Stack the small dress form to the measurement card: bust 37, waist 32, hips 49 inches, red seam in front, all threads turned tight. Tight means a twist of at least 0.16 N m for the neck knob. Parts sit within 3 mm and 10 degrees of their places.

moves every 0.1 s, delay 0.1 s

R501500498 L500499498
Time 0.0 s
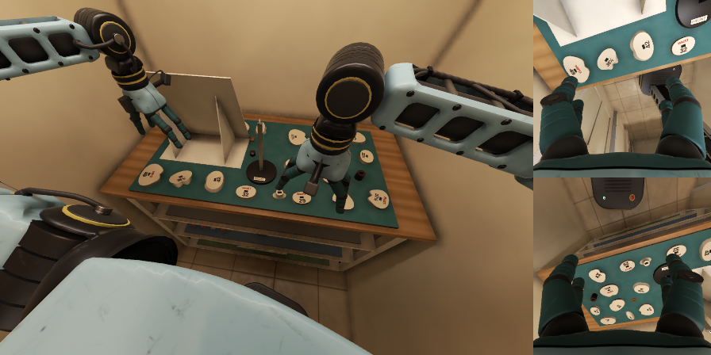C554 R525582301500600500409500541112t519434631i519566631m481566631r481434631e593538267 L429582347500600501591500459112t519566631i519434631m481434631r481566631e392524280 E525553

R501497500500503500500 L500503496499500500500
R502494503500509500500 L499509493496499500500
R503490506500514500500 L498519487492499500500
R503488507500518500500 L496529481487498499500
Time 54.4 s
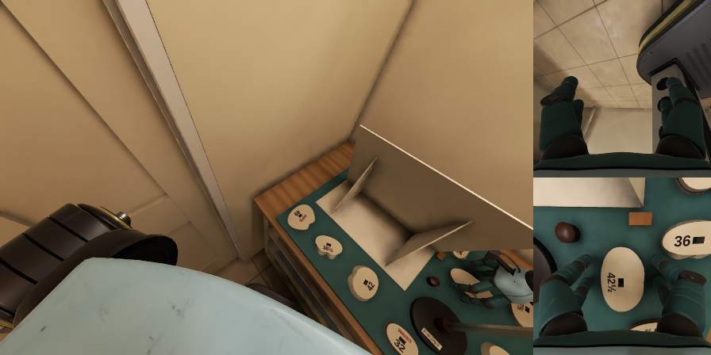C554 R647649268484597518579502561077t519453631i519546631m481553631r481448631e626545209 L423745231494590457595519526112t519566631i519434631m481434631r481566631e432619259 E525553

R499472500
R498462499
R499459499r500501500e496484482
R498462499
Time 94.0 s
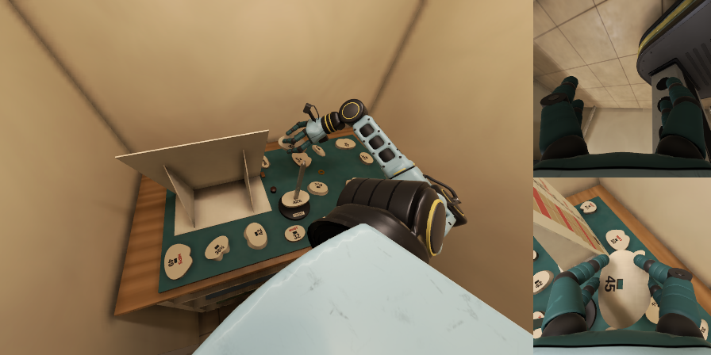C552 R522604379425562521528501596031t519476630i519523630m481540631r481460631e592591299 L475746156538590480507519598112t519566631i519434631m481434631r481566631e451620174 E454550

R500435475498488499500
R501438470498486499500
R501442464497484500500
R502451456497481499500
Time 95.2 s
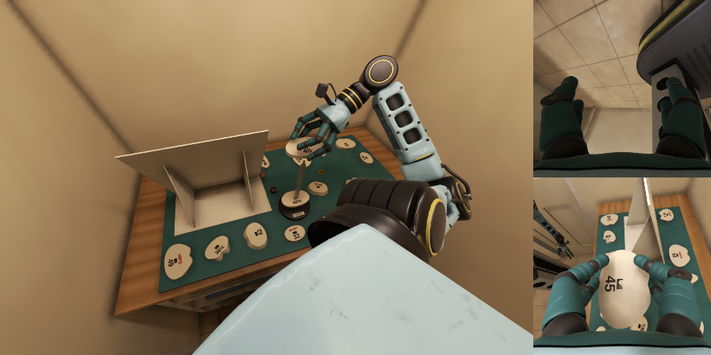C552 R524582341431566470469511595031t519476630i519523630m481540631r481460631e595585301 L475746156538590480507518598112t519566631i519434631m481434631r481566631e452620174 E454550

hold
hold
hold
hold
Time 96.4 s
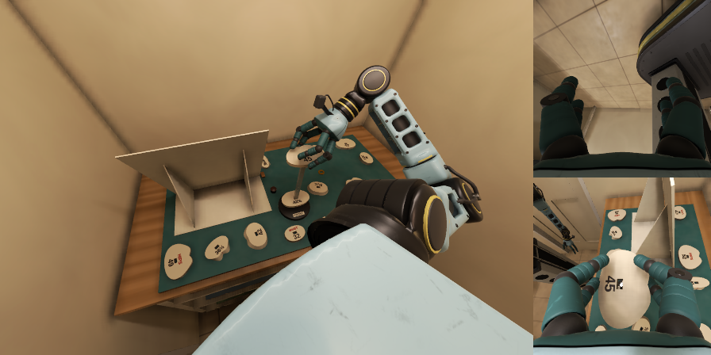C552 R525585340433566467465511593031t519476630i519523630m481540631r481460631e596584300 L475746156538590480507518598112t519566631i519434631m481434631r481566631e451620174 E454550

R500503499
R499506499
R499508499
R499511499
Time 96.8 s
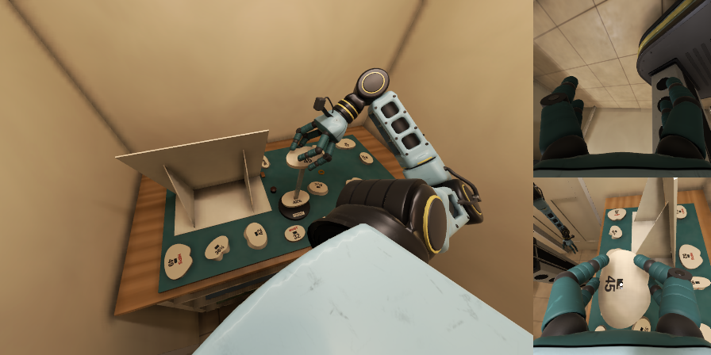C552 R525587340433566467465511593031t519476630i519523630m481540631r481460631e596585299 L475746156538590480507518598112t519566631i519434631m481434631r481566631e451620174 E454550

R500512500
R500512500
R500513499
R499517499
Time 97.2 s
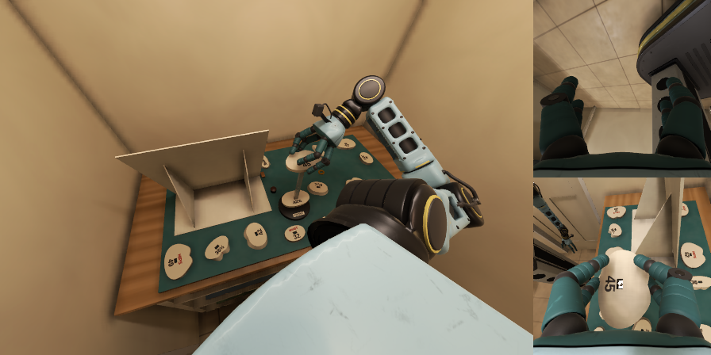C552 R525591340433566467465512593031t519476630i519523630m481540631r481460631e596586298 L475746156538590480507518598112t519566631i519434631m481434631r481566631e451620174 E454550

R499523499
R500533499
R500542499e501506486
R500552499e500507485
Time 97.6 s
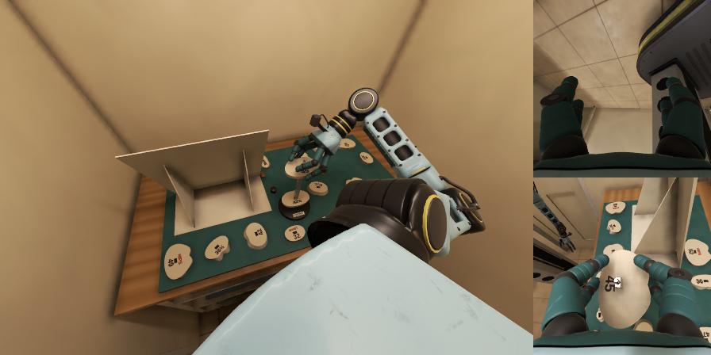C552 R525601340433566467465512593031t519476630i519523630m481540631r481460631e596588294 L475746156538590480507518598112t519566631i519434631m481434631r481566631e451620174 E454550

R500558499e499507486
R500561499e498509487
R500561499e497509490
R500556499 Le500500500
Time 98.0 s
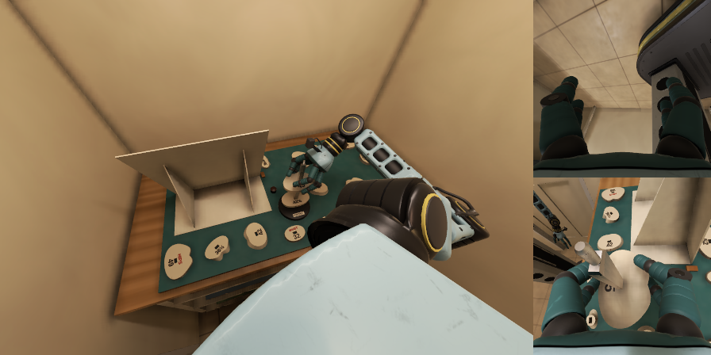C552 R525617340433566466465512593031t519476630i519523630m481540631r481460631e595590291 L475746156538590480507518598112t519566631i519434631m481434631r481566631e451620174 E454550

R500550499
R501539499
R501529499
R500516499t500494501i500507501m500495500r500505500
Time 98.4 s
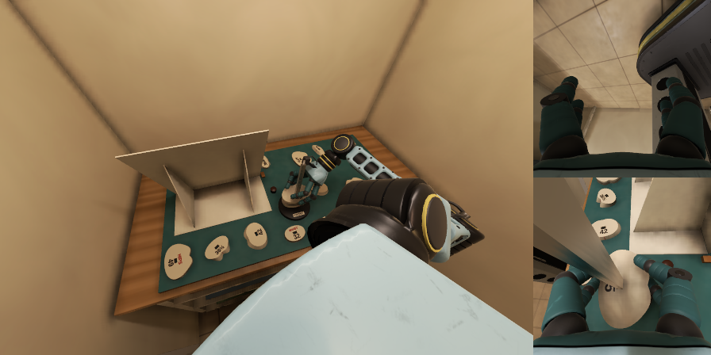C552 R525634339433566466465512593031t519476630i519523630m481540631r481460631e594593289 L475746156538590480507518598112t519566631i519434631m481434631r481566631e451620174 E454550

Rt500482501i500519502m500505500r500496500
R500501500t500475500i500527501m500511500r500489500
R500499500t500480500i500522501m500511500r500488500
hold
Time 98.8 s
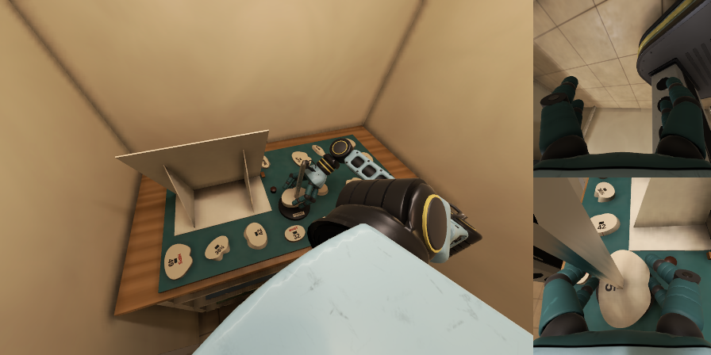C552 R525636339433566467465512593070t519456631i519542632m481546631r481454631e593594289 L475746156538590480507518598112t519566631i519434631m481434631r481566631e451620174 E454550

Rr500496500
Rm500501500
Ri500501499
R504495501t500495500i500505499m500504500r500496500
R513487504
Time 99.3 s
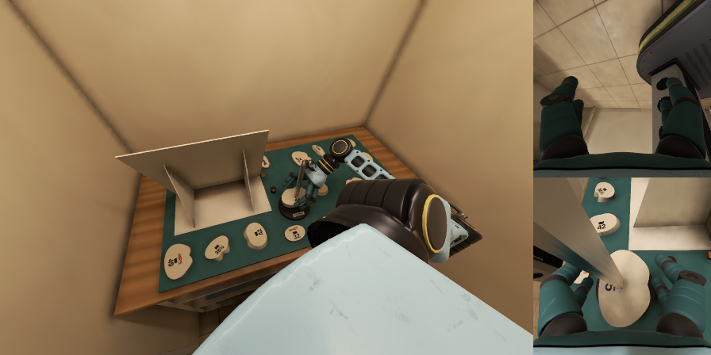C552 R525636340433566467465511593086t519449631i519551631m481551631r481448631e593594289 L475746156538590480507518598112t519566631i519434631m481434631r481566631e451620174 E454550

R524477508500501500500i500504500
R533468512500502500500
R534468516500507500500
R528474521501513501500
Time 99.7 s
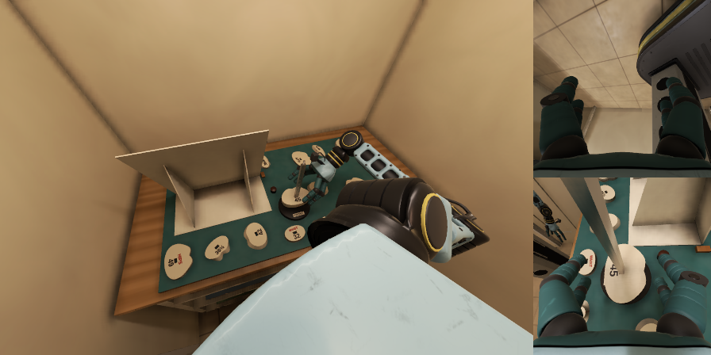C552 R533629343432566468467511594095t519444631i519556631m481555631r481445631e595592288 L475746156538590480507518598112t519566631i519434631m481434631r481566631e451620174 E454550

R520482527501520501500
R513489531501523502500
R509494535502525502500
R506497537502525501500
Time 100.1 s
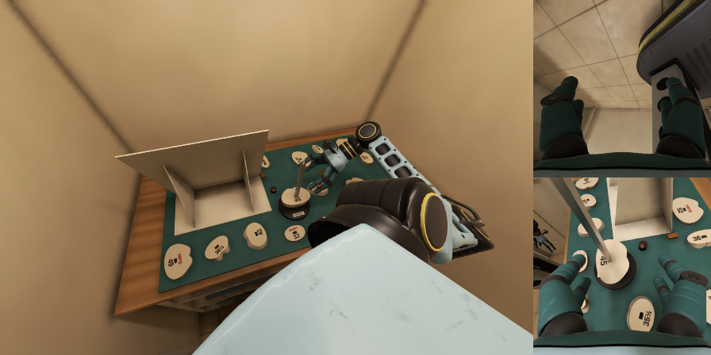C552 R539623352426566483487510599095t519444631i519556631m481555631r481445631e595591287 L475746156538590480507518598112t519566631i519434631m481434631r481566631e451620174 E454550

R505499539502525501500
R504501540502525501500
R503502541503526501500
R502503542503526500500e497504503
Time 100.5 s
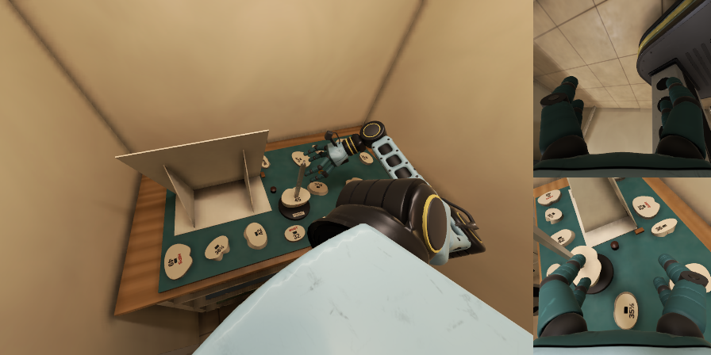C552 R541623365424565505514508599095t519444631i519556631m481555631r481445631e594593287 L475746156538590480507518598112t519566631i519434631m481434631r481566631e451620174 E454550

R501504542503526500500
R501504542503526500500
R500505541503526500500
R500506541503526500500
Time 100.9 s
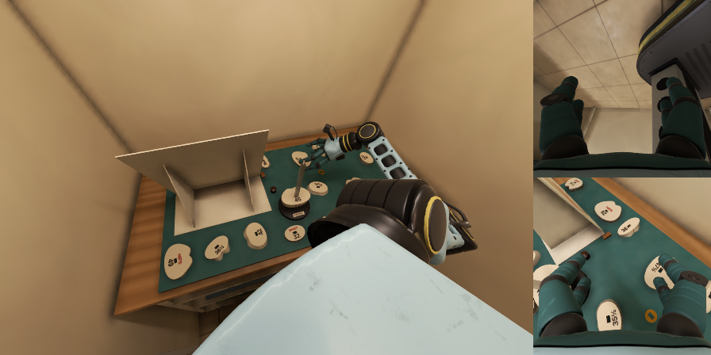C552 R542624379428564528541506591095t519444631i519556631m481555631r481445631e593595288 L475746156538590480507518598112t519566631i519434631m481434631r481566631e451620174 E454550

R499508540503526500500
R499509539503526499500
R499511538503526499500
R499513536503526499500
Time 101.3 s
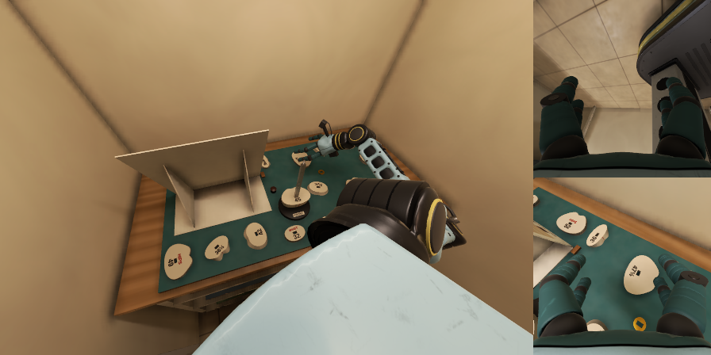C552 R542627392439563548565504576095t519444631i519556631m481555631r481445631e591597291 L475746156538590480507518598112t519566631i519434631m481434631r481566631e451620174 E454550

R499515533503525499500
R499517529503523499500
R499518522503521498500
R499518514502517499500
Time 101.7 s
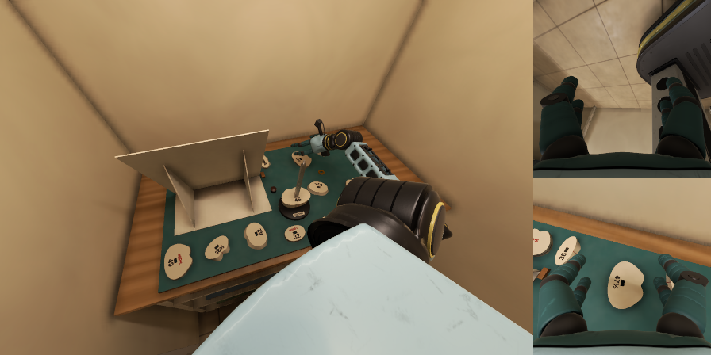C552 R542632404455562564583502556095t519444631i519556631m481555631r481445631e588599294 L475746156538590480507518598112t519566631i519434631m481434631r481566631e451620173 E454550

R498514507502512499500e491508500
hold
R499504500
hold
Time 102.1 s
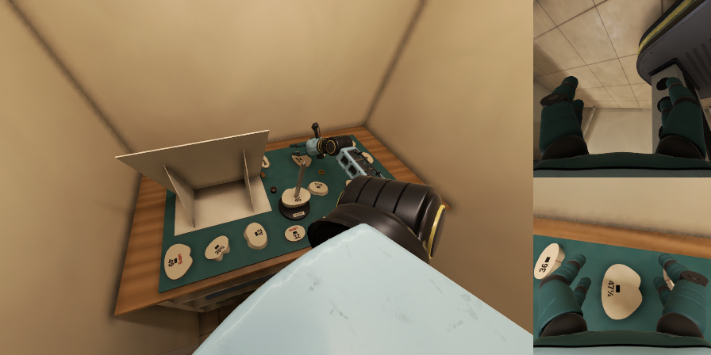C552 R542636407465562570589500545095t519444631i519556631m481555631r481445631e584602295 L475746156538590480507518598112t519566631i519434631m481434631r481566631e452620174 E454550

hold
hold
R498508498
R497516496
R497525496
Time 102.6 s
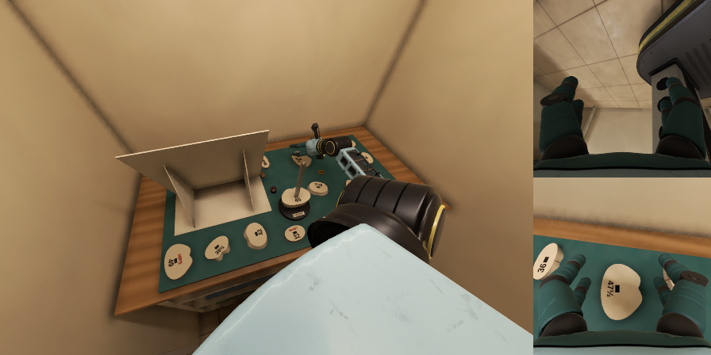C552 R542638406465561570589500545095t519444631i519556631m481555631r481445631e584603294 L475746156538590480507518598112t519566631i519434631m481434631r481566631e452620174 E454550

R498529497
R499527498
R499522499t500505500i500494500m500494500r500505500
R500515499t500511500i500488500m500488500r500511500
